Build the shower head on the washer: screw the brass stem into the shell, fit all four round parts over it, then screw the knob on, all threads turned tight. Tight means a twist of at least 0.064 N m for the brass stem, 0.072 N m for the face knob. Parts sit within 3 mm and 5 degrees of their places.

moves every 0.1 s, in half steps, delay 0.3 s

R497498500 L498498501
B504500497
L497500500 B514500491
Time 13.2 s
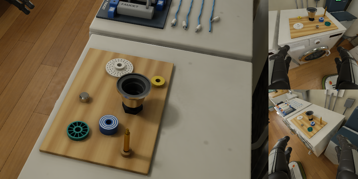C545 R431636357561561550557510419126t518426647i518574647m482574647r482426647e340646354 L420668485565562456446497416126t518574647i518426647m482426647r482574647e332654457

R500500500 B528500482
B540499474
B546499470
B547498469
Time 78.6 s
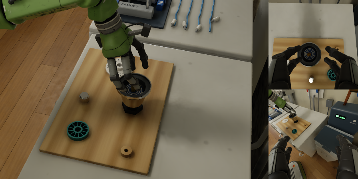C545 R447636326567561541545510411126t518426647i518574647m482574647r482426647e355646336 L510666426540591489474500404065t518541646i518460647m482459647r482540646e411630442

L425546451499542498500
L433556457497542497500
L443560466496536498500
L454556473497528500500
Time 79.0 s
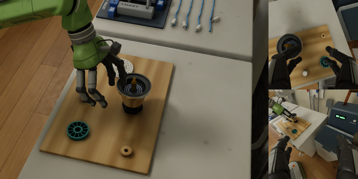C545 R446636326567561541545510411126t518426647i518574647m482574647r482426647e355646336 L491672413534591476443500418068t518542646i518458647m482459647r482541646e395636441

L469542482497518500500
L478526490499510498500
L489510496
hold
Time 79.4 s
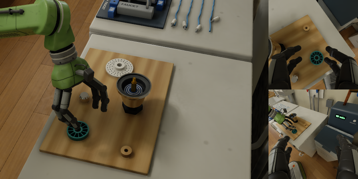C545 R447636326567561541545510411126t518426647i518574647m482574647r482426647e355646336 L482682406529590468427500432068t518542646i518458647m482459647r482541646e389640442

hold
L498504501
L500510500
L500520500
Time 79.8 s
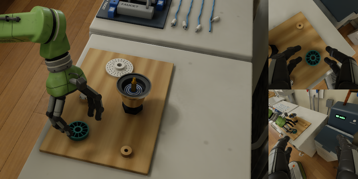C545 R447636326567561541545510411126t518426647i518574647m482574647r482426647e355646336 L479686405529590466424500435068t518542646i518458647m482459647r482541646e386642442

L497528500
L497530500
L498526501500502500500t500497500i500503500m500503500r500497500
L498518501t500492500i500508500m500508500r500492500
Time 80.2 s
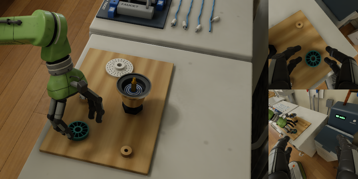C545 R447636326567561541545510411126t518426647i518574647m482574647r482426647e355646336 L479689405528590466424500435068t518542646i518458647m482459647r482541646e387643442

L498510501t500488500i500512500m500512500r500488500
Lt500488500i500512500m500512500r500488500
Lt500499500i500503500m500504500r500497500
L497500500t500499499i500505498m500509498r500492498
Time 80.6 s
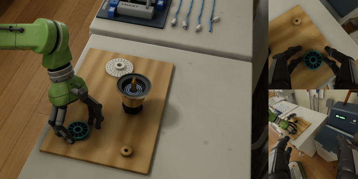C545 R447636326567561541545510411126t518426647i518574647m482574647r482426647e355646336 L479694405528590466423500436058t518537646i518463647m482463647r482537646e386644443

Lt500496498i500510497m500515496r500486497
Lt500492498i500512497m500518496r500484496
Li500508498
L498494501
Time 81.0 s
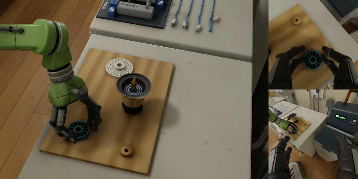C545 R447636326567561541545510411126t518426647i518574647m482574647r482426647e355646336 L479694405528590466423500436043t518531646i518471646m482465647r482534646e386645443

L500486503497498500500t500499500
L509468508499494498500
L520454515500488500500t500501500
L536440525500478500500
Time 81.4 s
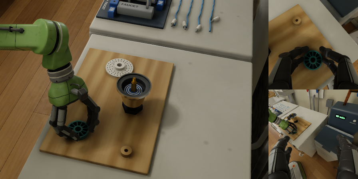C545 R447636326567561541545510411126t518426647i518574647m482574647r482426647e355646336 L479693405528590466424500436027t518523644i518481643m482466646r482533646e386644443

L547434534500470500500
L555428540500462500500
L559426542500458500500
L559426542500456500500
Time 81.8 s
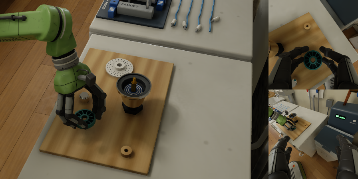C545 R447636326567561541545510411126t518426647i518574647m482574647r482426647e355646336 L486682410533590470434499425027t518524644i518481643m482466646r482533646e391640442

L559430542502456499500
L561442545503456500500
L562460547500458500500
L560480544500464500500
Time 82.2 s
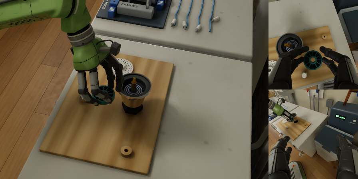C545 R447636326567561541545510411126t518426647i518574647m482574647r482426647e355646336 L499667419540590481460499408028t518524644i518481643m482466646r482533646e400633442

L553498539502472499500
L540506529502482499500
L524508519502490499500
L509504508
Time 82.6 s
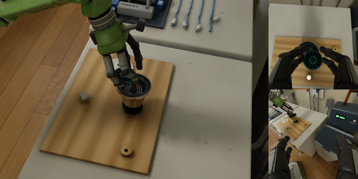C545 R447636326567561541545510411126t518426647i518574647m482574647r482426647e355646336 L512663428543590493485499401028t518524644i518481643m482466646r482533646e411627441

hold
L497498500
hold
hold
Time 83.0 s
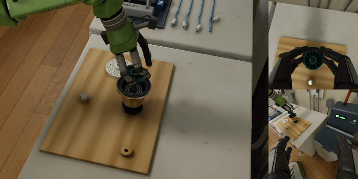C545 R447636326567561541545510411126t518426647i518574647m482574647r482426647e355646336 L516664431543590495490500401028t518524644i518481643m482466646r482533646e414627442

hold
L497502500
L496506498
L496512498
L497516497
L497520500
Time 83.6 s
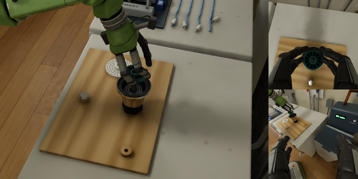C545 R447636326567561541545510411126t518426647i518574647m482574647r482426647e355646336 L516664431543590495489500401028t518524644i518481643m482466646r482533646e414627442

L497522500
L497520500
L497516500t500503501i500496501m500512498r500488498
L497510500t500512502i500485503m500501500r500500499
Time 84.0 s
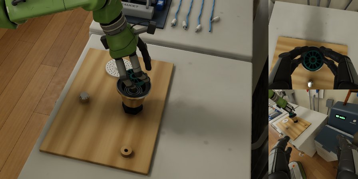C545 R447636326567561541545510411126t518426647i518574647m482574647r482426647e355646336 L516668431543590495489500401028t518524644i518481643m482466646r482533646e413629442

Lt500520502i500475503m500490500r500511500
Lt500519501i500476502m500487500r500513500
Lm500487500r500513500
Lm500494500r500506500
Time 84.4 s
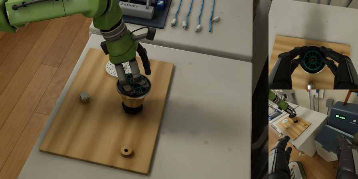C545 R447636326567561541545510411126t518426647i518574647m482574647r482426647e355646336 L516672431543590495489500401043t518532646i518473645m482465647r482535646e413630442

hold
hold
L498492501
L497484503
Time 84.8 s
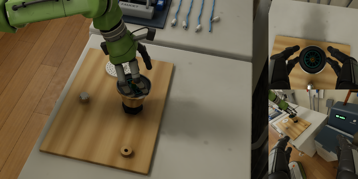C545 R447636326567561541545510411126t518426647i518574647m482574647r482426647e355646336 L516672431543590495489500401077t518547647i518453647m482453647r482547646e413630442

L495474507500498503500
L493470516499498508500t500497500i500503500m500503500r500497500
L487474537502498514500t500491500i500508500m500508500r500491500
L481486558501498520500t500488500i500512500m500512500r500487500
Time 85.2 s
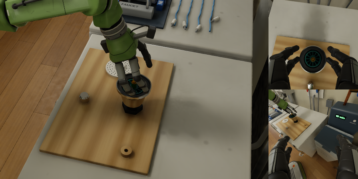C545 R447636326567561541545510411126t518426647i518574647m482574647r482426647e355646336 L516669431543590495490500401078t518547646i518453647m482453647r482547646e413629442

L473502577502498524500t500488500i500512500m500512500r500488500
L469514591502498524500t500488500i500512500m500512500r500488500
L466528593502498524500t500488500i500512500m500512500r500488500
L468536587502498524500t500489500i500512500m500512500r500488500
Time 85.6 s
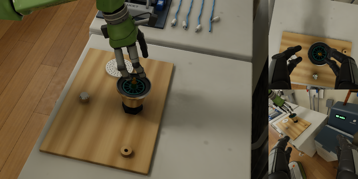C545 R447636326567561541545510411126t518426647i518574647m482574647r482426647e355646336 L512666442531595496491499400056t518536647i518463647m482463647r482536646e417623445

L472546576503498526500t500497499i500505499m500505499r500496499
L477556566504498523500t500493498i500510497m500510497r500490498
L481562555504498520500t500499500i500503500m500503500r500498500
L485556544503498516500t500496499i500505499m500505499r500495499
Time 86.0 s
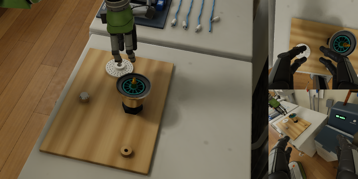C545 R447636326567561541545510411126t518426647i518574647m482574647r482426647e355646336 L506673458516599497492499400032t518523647i518475647m482475647r482524646e419622451

L487540529502500509500t500501501i500498501m500499501r500501501
L488524517501500504500t500498500i500503500m500503500r500497500
L494510508501500502500t500494499i500509498m500509498r500491498
Lt500501501i500499501m500499501r500501501
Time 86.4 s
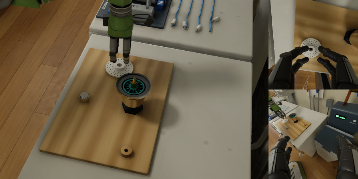C545 R447636326567562541545510411126t518426647i518574647m482574647r482426647e355646336 L502685469502600499494499400024t518520645i518480645m482480646r482520645e424622456

Lt500503501r500504501
hold
L497498500
hold
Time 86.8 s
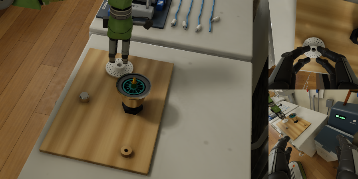C545 R447636326567561541545510411126t518426647i518574647m482574647r482426647e355646336 L501688471500600500494500400019t518518646i518483645m482483646r482517645e425623457

Lm500499500
L496496498
hold
L496498498
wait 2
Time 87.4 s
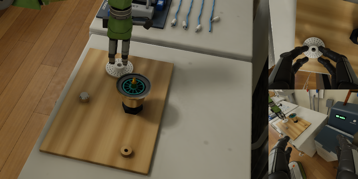C545 R447636326567561541545510411126t518426647i518574647m482574647r482426647e355646336 L501687471500600500494500400026t518521647i518479647m482479647r482521646e425623457

L497502500
L497508500
L497516500
L500522500
L499526498
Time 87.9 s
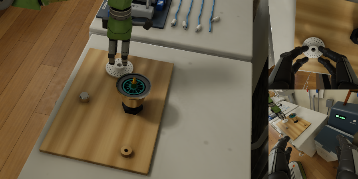C545 R447636326567561541545510411126t518426647i518574647m482574647r482426647e355646336 L501689471500600500494500400026t518521647i518479647m482479647r482521646e425623457

L497524500t500497500i500503500m500503500r500498500
L497516500t500495500i500505500m500505500r500496500
L497508500t500495500i500505500m500505500r500496500
L497502500t500495500i500505500m500505500r500496500
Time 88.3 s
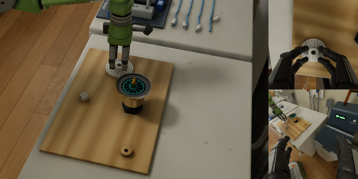C545 R447636326567562541545510411126t518426647i518574647m482574647r482426647e355646336 L501694471500600500494500400025t518521647i518479647m482479647r482521646e425625457

Lt500495500i500505500m500505500r500496500
Lt500498500i500505500m500505500r500496500
Lt500501500i500505500m500505500r500496500
L497502500501500502500i500505500m500505500r500495500
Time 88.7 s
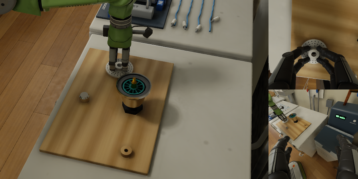C545 R447636326567561541545510411126t518426647i518574647m482574647r482426647e355646336 L502695471500600500494500400014t518515647i518485647m482485647r482516646e425626457

Li500503500m500501500r500501500
L496502498t500494498i500506497m500506497r500494497
Lt500489496i500512494m500512494r500488494
Lt500487495i500516492m500516492r500483493
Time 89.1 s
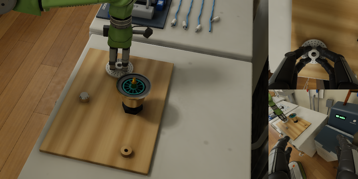C545 R447636326567561541545510411126t518426647i518574647m482574647r482426647e355646336 L502695471500600500494500400011t518516647i518489647m482488647r482515647e426626457

hold
L496494498m500514494e500504500
L496486498e502500499
L499470493e503492497
